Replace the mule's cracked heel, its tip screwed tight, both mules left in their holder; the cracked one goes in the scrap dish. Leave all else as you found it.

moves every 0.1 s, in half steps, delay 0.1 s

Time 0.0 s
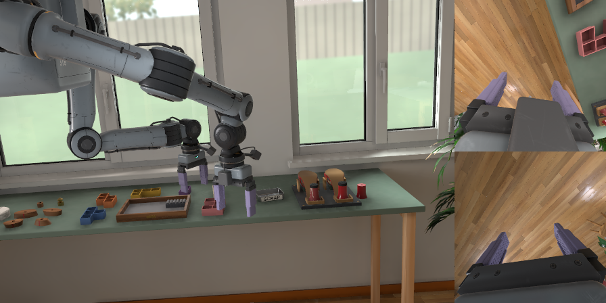C513 R499605531500600500578500438094e470506470 L462617628500600500564500577094e384559584

hold
B503502502
B509506506
B518512511
B527518516
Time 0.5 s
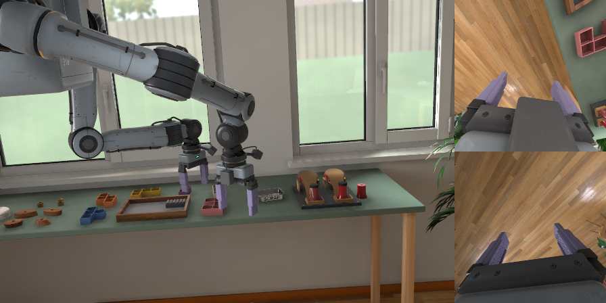C513 R502605535500600500579500439094e475506474 L464617632500600500563500578094e387559586

B535523521
B541527526
B547531529
B551534531
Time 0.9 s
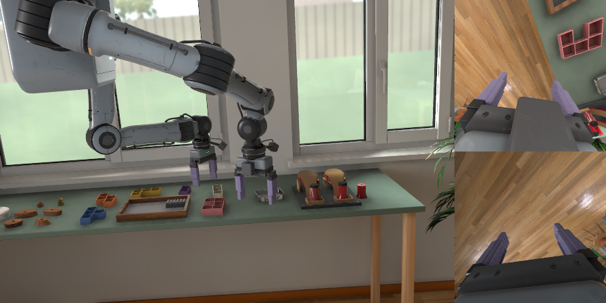C513 R517605553500600500583500445094e491506487 L473617647501600500558500582094e396559594

B553536533
B553536533
B552536533
B551535532
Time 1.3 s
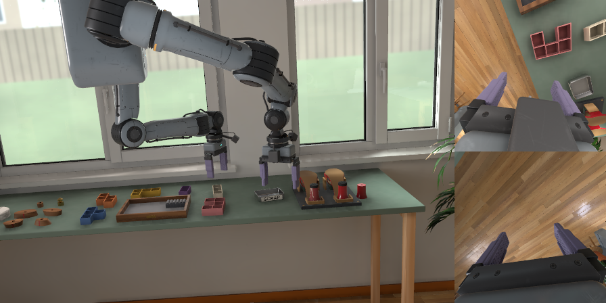C513 R537605583500600500588500453094e517506514 L484617672501600500549500587094e413559611

B547532530
B542528526
B536524522
B529519518
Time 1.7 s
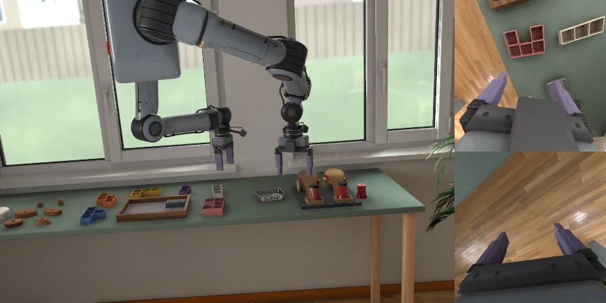C513 R552605610500600500592500461094e539506542 L491617694501600500541500591094e426559628

B521513513
B511504508
hold
hold
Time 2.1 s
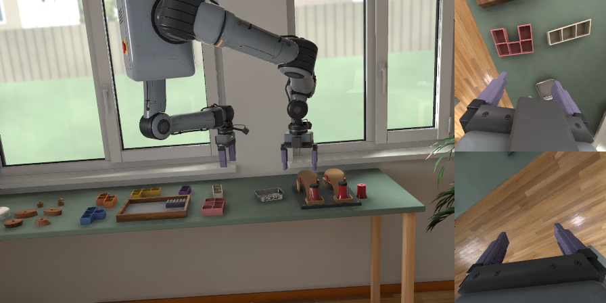C513 R557605620500600500594500465094e549506554 L493617702500600500538500593094e432559635

hold
hold
hold
hold
R503492482504506505500 L511494501505520496500
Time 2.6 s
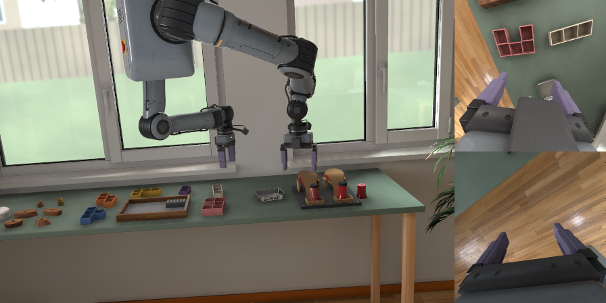C513 R557605620500600500594500465094e548506554 L493617701500600500538500593094e431559635

R510482464507514510497 L521486500511542495500
R516474443511522515500 L532482496515560493500
R515468433515526521494 L538478501521574494496
R518464421515528522500 L544474499525582494500
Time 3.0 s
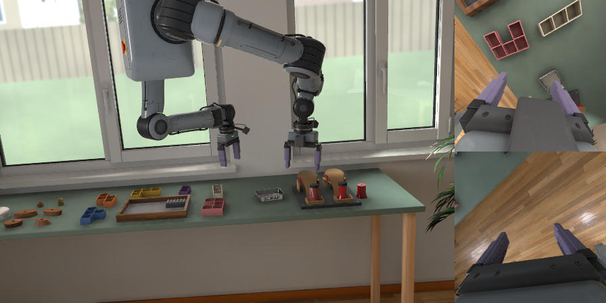C513 R559602613493600506589509456091e552506542 L497614702505600507562492578094e430558635

R520460414516532524500 L546470499529588498494
R522458414516532524500 L546470500530590501500
R524458413515532522495 L546470500529590506500
R523458411513530521500 L547468498530590508500
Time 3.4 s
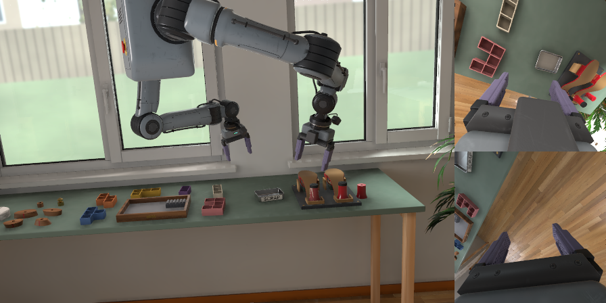C513 R564593594479595521573530438088e554505514 L507608701516596521596480519088e422557641

R525458411510530518497 L549470495530588510497
R527458410507530515500 L547470496531588511500
R527460410503528510500 L547468498529588514500e507492563
R527460410497528505500 L549470495528588516500
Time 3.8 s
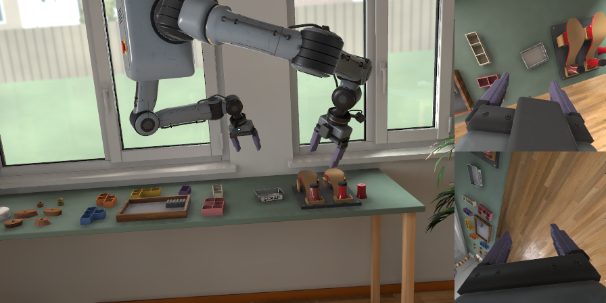C513 R569583574473590535552544426080e549501491 L518601701526592530585492448085e418555655

R528460408492528502495 L549470495528588516496
R531460405489528499500 L548470494528586516500
R531462405484530495500e470458444 L546472494528584516500
R531462405479530487500e469454447 L544472495529582518500
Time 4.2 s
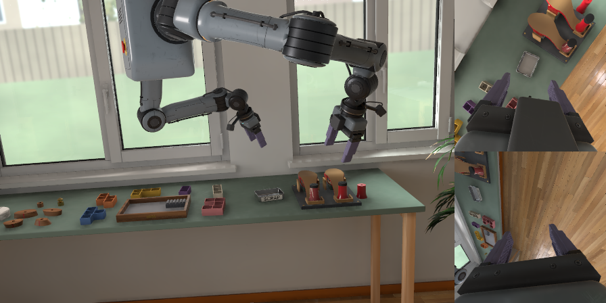C513 R576574553480591536533541415075e542495475 L529594699535589529533518407081e424554666

R533462402476530484495 L542472493527580519497
R532464400475532480500 L544472493526580517500
R535462401474534477500 L544474493526580517500e562488539
R535462401475534472500 L540474494529580518500
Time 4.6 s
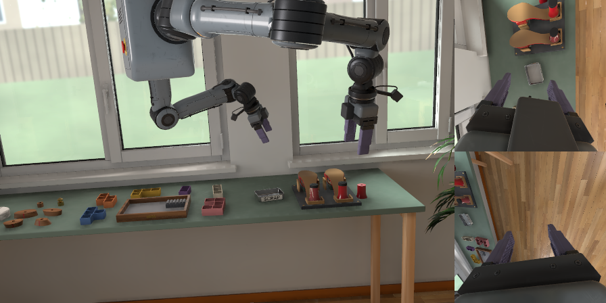C513 R584565528502598520512519403070e532484462 L540587698541588524461540417078e440553675

R535460401478534469495 L542472493528580516497
R532462406480532469500 L541474491526578517500e556452579
R530464415482530470500 L539476492524574518500e548428602
R525470432487524473500 L537474497524572518500e546414601
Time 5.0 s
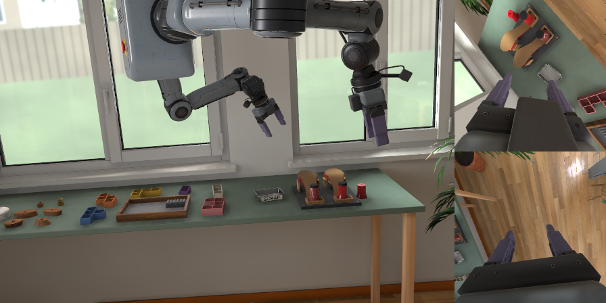C513 R591557509524597502491504400065e525481455 L548582696542589518421546459075e449546687

R519476446492518480500 L536476493524572516497e547412586
R510488472495510489500 L536476493524574516500e551412570
R504496493 L538476495524576518500e557412556
L538474495524578518500e560414540
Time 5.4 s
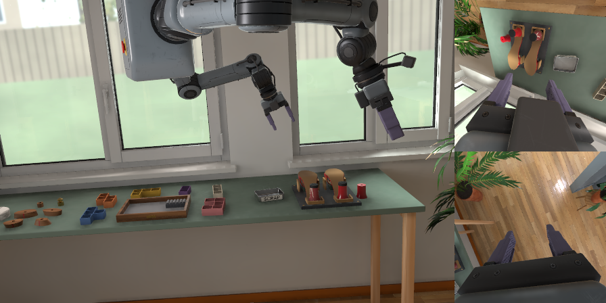C513 R595552498539592491477500403065e519479451 L557576694538592512410534526072e464522709

L537474493522578518497e561418527
L536474493520578519500e562420517
L536474493520580519500e563418508
L537474493520582519500e566416498
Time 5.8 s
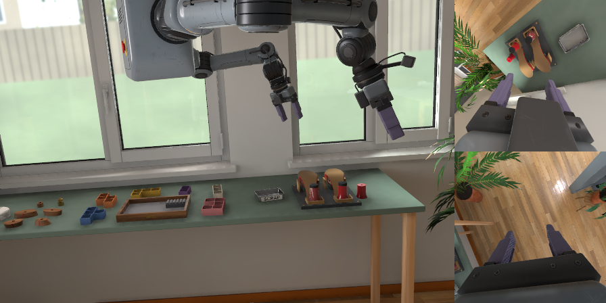C513 R595552498539592491478500403065e519478451 L565570693531595508439513578069e478504713

L537474493519584519496e570412489
L537474493515586522500e572412476
L537472493513588523500e574408463
L537472493510586520500e571406453
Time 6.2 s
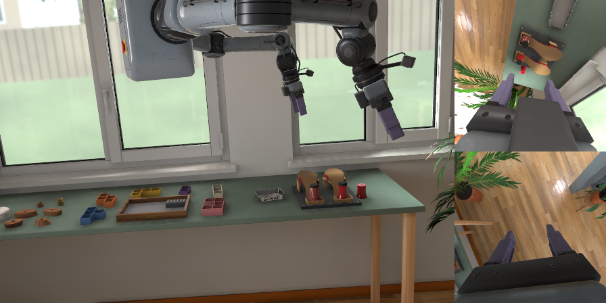C513 R595552498539592491478500403065e519478451 L574565692519598504500496600065e494484708

L534474496506584521500e573416438
L530476495504576520500e565436434
L526478496503564516497e555460433
L520484498502550512500
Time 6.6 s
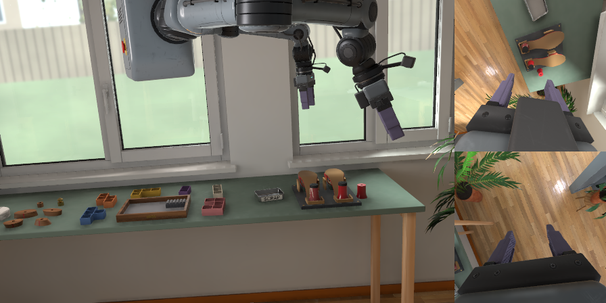C513 R595552498539592491478500403065e519479451 L580560691507600501553496585065e505471697

L516490497499538509500
L508496498499520504500
L501498498501506502500
hold
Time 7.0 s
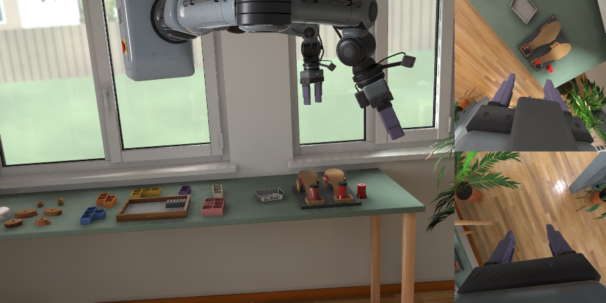C513 R595552498539592491478500403065e519478451 L584557690500600500575500566062e513469686

L498502501
hold
hold
hold
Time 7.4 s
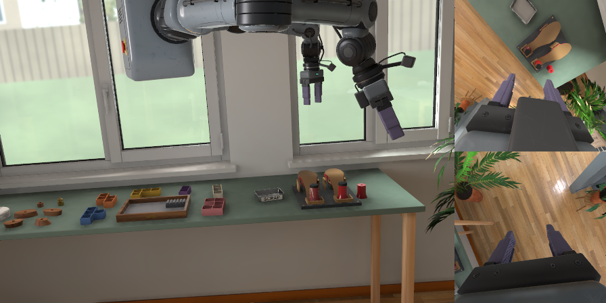C513 R595552498539592491478500403065e519478451 L584557690500600500575500566062e513469687

R500502500 L500502500
R500508500e498508499 L500508500e498506501
R500518500e498518499 L500518500e499518502
R498526501e498526499 L500526500e500528500
R500532500e500530500 L500532500e500532500
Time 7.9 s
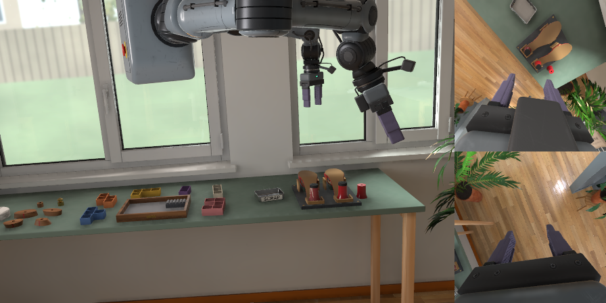C513 R595555498539592491478500403065e519480451 L584560690500600500575500566062e513471687

R500542500e500536500 L500542500e500538500
R500548500e500542500 L500550500e500544500
R500548500e498546499 L500548500e500546500
R500542500e498542499 L500542500e500542500
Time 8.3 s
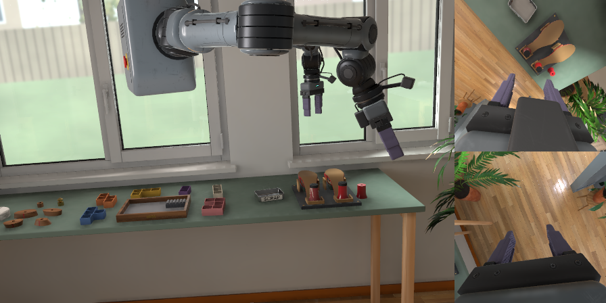C513 R595565498539592491478500403065e519488451 L584570690500600500575500566062e513479686

R500534500e500534500 L500532500e500534500
R500526500e500528500 L500526500e498528501
R500536500e500534500 L501536502e500534500
R500540500e500538500 L500540500e500540500
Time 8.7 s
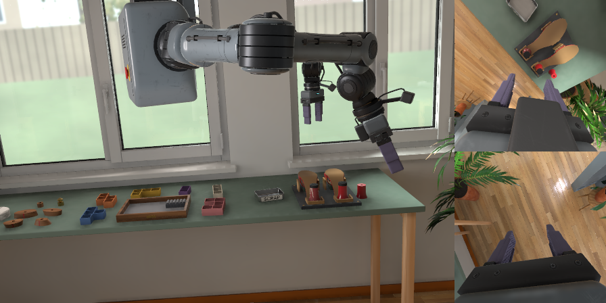C513 R595572498539592491478500403065e519497451 L584577690500600500575500566062e513488686

R500538500e500538500 L499538498e500540500
R502532499e499536498 L502534499e500536500
R500538500e500540500 L501538502e500538500
R500542500e500544500 L500542500e500542500
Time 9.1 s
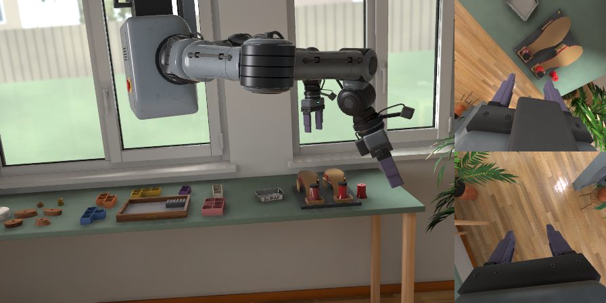C513 R595581497539592491478500403065e519505451 L584586690500600500575500566062e513496686

R500544500e500544500 L500544500e499544502
R500544500e500544500 L500544500e499544502
R500546500e500544500 L500546500e500546500
R500546500e498544501 L500544500e500544500
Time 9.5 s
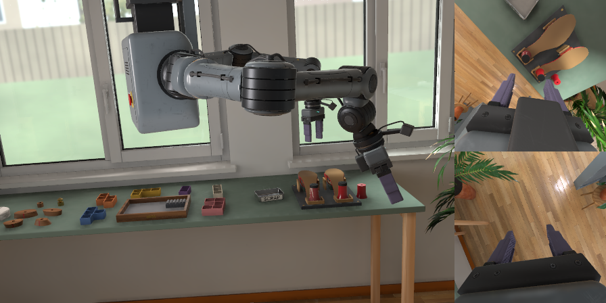C513 R595591497539592491478500403065e519515451 L584596690500600500575500566062e513506686

R500538500e498540499 L500540500e500538500
R500534500e500536500 L500534500e498534501
R500538500e500538500 L500538500e498540501
R500542500e500542500 L500542500e500542500
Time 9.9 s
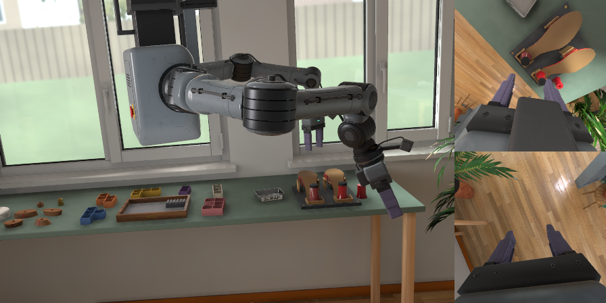C513 R595600497539592491478500403065e519524451 L584605690500600500575500566062e513515686

R500544500e500544500 L500544500e500542500
R500544500e500544500 L500544500e500544500
R501542502e500544500 L500542500e500544500
R500538500e500540500 L500538500e500540500
